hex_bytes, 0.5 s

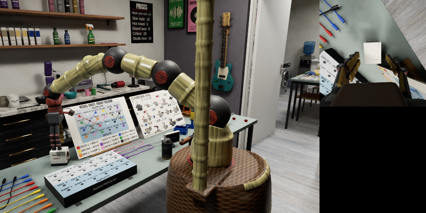R -532 512 1135, 0 100 -1, -11 1 99, 84. Base. Camera 629, 0 27 96, 100 1 0

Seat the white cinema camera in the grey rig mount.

7F88039C87E77F181D5D7800800800
